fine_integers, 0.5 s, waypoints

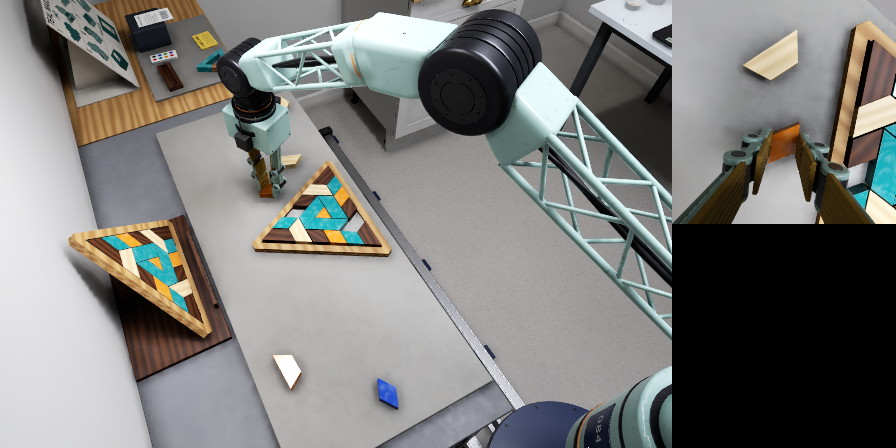R 985 -316 49, 0 0 -100, -97 25 0, 32. Base. Camera 582 345 926, 19 -55 -81, -95 -31 -1
98464,-31552,4910,19203,-24862,-22,3244,0,0,0

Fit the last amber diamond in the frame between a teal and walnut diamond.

97815,-31142,7450,19120,-24894,-12,2243,-38,51,-1
